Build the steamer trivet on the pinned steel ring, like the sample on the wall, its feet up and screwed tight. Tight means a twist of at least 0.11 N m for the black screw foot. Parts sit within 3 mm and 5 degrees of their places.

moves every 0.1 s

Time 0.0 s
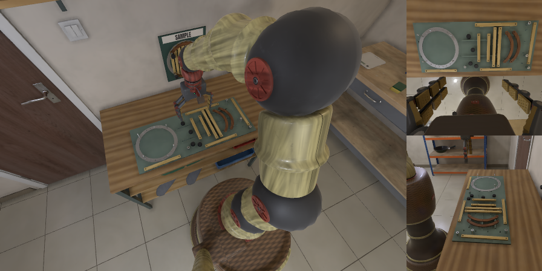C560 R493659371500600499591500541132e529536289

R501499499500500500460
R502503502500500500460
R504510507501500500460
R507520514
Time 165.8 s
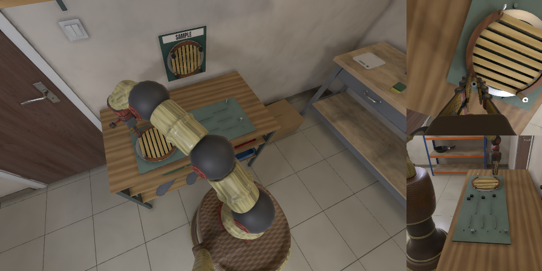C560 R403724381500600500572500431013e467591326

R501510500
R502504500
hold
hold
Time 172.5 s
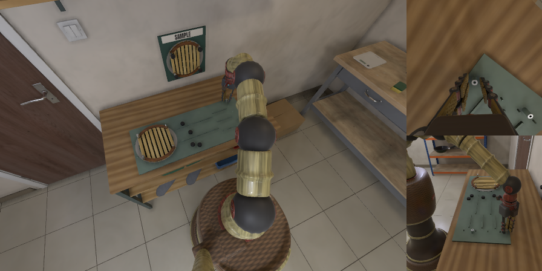C560 R545731456500600500588500452029e542606366

R500503498
hold
hold
hold
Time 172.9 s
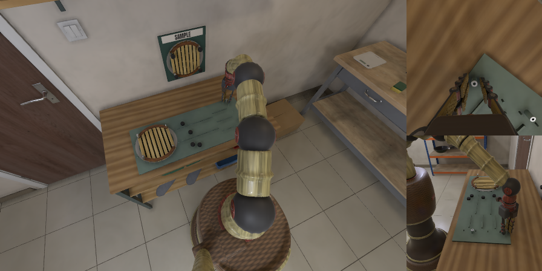C560 R545732457500600500588500452029e542607366

R499498498500500500479
hold
hold
R500498499
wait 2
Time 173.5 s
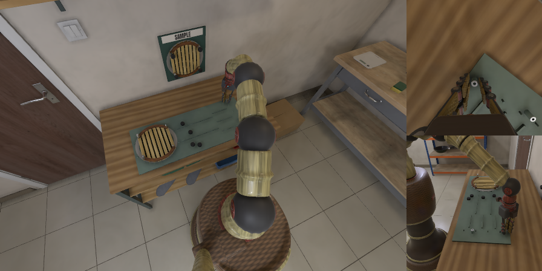C560 R545732456500600500588500452020e542607366

hold
hold
hold
hold
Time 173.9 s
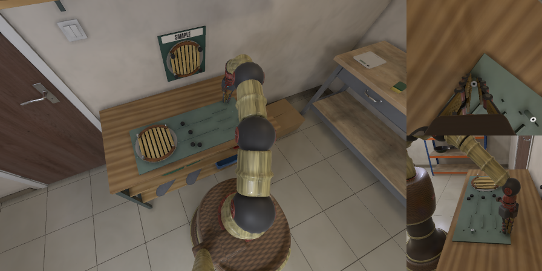C560 R545732456500600500588500452013e542607366

hold
hold
R500487498
R499475498
R495461494
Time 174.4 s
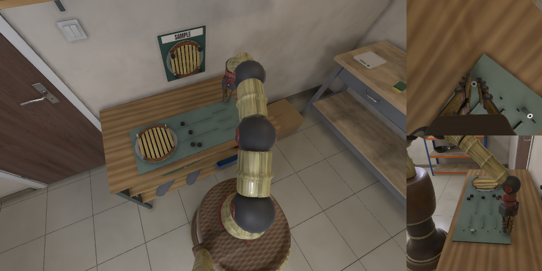C560 R545727456500600500588500452013e542603365

R489456487
R478464476
R468479464
R462492458
